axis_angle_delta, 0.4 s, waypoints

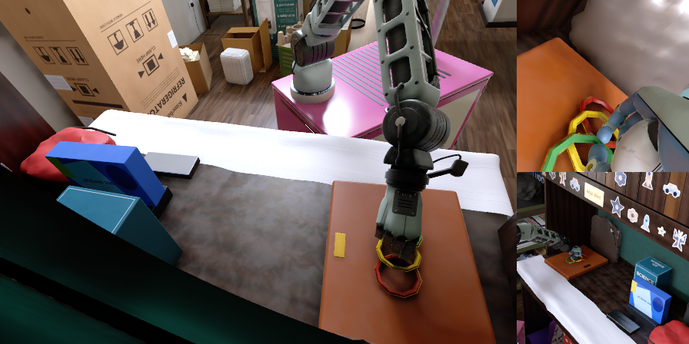R 564 696 40, 12 12 -98, 69 70 18, 0, tips 15 29 91, 16 45 92, 5 37 54, -9 36 48, -18 35 44. Camera 818 821 526, -18 -65 -74, -90 41 -15

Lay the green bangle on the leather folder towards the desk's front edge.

gripper: 0.8; thumb: 0.0 -0.7 0.1; index: -0.1 0.8 0.0; middle: 0.0 0.0 0.1; ring: 0.0 0.0 0.0; little: 0.0 0.0 0.0
